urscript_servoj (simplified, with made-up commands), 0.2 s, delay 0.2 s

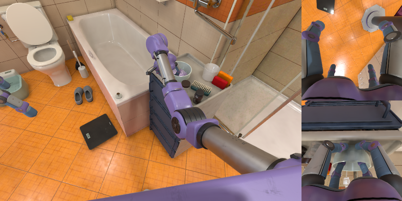R joints 46 -12 60 10 -122 66, 752 -229 922, 15 -38 -91, 90 -32 28, 36, tips 0 -28 179, 28 0 179, 0 28 179, -28 0 179. L joints 24 117 134 -89 109 -87, 329 363 1238, 0 0 -100, 0 -100 0, 195, tips 0 110 179, 110 0 179, 0 -110 179, -110 0 179. Camera 95 -11 1523, 62 -9 -78, -14 -99 0
right: servoj([0.7975, -0.2177, 1.0486, 0.1743, -2.1358, 1.1512])
right: rq_move(207)
right: set_thumb([0.000, -0.028, 0.179])
right: set_index([0.028, 0.000, 0.179])
right: set_middle([0.000, 0.028, 0.179])
right: set_ring([-0.028, 0.000, 0.179])
left: servoj([0.4191, 2.0467, 2.3452, -1.5620, 1.9080, -1.5140])
left: rq_move(0)
left: set_thumb([0.000, 0.110, 0.179])
left: set_index([0.110, 0.000, 0.179])
left: set_middle([0.000, -0.110, 0.179])
left: set_ring([-0.110, 0.000, 0.179])

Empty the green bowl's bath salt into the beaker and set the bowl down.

right: servoj([0.7926, -0.2138, 1.0433, 0.1669, -2.1165, 1.1438])
right: rq_move(246)
right: set_thumb([0.000, -0.011, 0.171])
right: set_index([0.004, 0.000, 0.167])
right: set_middle([0.000, 0.004, 0.167])
right: set_ring([-0.004, 0.000, 0.167])
left: servoj([0.4184, 2.0484, 2.3450, -1.5601, 1.9061, -1.5138])
